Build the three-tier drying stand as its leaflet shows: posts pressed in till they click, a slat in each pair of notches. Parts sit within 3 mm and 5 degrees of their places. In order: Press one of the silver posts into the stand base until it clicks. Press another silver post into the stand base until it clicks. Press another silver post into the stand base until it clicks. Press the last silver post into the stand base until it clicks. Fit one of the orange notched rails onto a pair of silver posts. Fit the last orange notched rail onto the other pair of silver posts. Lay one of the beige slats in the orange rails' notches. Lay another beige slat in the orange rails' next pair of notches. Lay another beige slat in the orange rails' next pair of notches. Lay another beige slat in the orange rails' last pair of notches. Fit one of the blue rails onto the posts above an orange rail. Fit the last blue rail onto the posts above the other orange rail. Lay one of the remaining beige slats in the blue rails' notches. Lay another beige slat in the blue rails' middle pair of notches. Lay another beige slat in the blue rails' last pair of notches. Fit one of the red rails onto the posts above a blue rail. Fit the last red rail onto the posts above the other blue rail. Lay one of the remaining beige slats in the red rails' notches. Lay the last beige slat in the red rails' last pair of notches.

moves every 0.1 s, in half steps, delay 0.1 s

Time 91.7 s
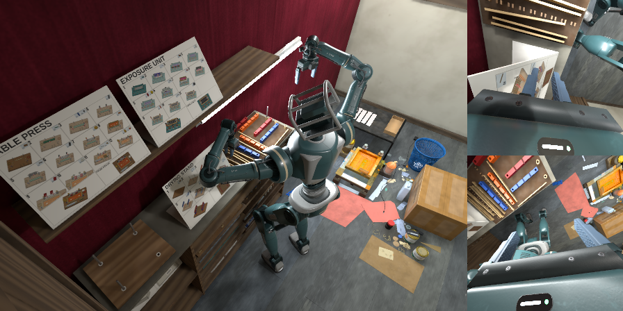C548 R602734613500600501585499553110e664706582 L492804534500600501579500439028e469766463

B514461500
B514462500
B514463500
B513464500
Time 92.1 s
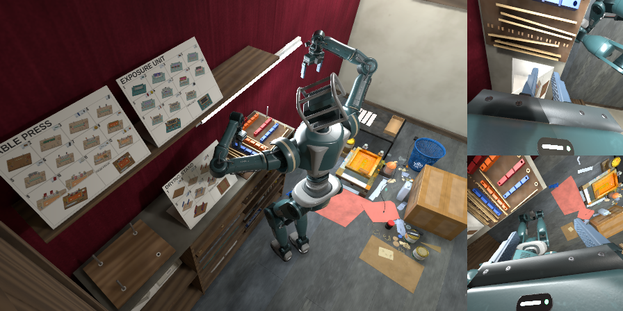C548 R612734627500600501585499553110e675706596 L503804548500600501579500439028e479766477

B512466500
B512469500
B511471500
B510473500
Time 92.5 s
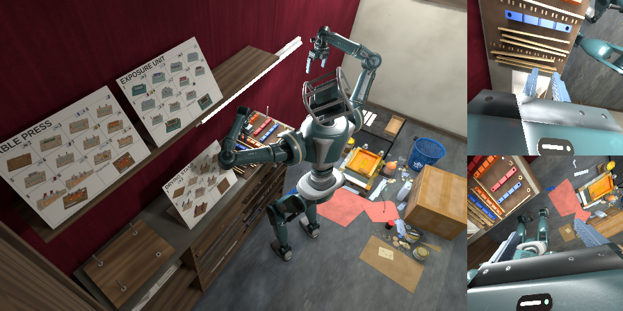C548 R621734639500600501585500553110e684706609 L512804560500600501579500439028e489766489

B509476500
B508479499
B507481499
B506484500
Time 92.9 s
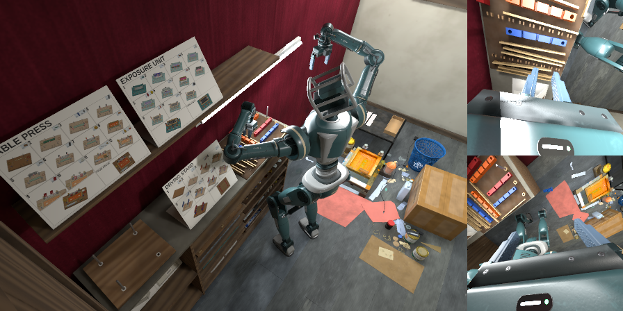C548 R628734647500600501585500553110e691706617 L518804569500600501579500439028e495766498

B504488501
B503491500
B502494500
hold
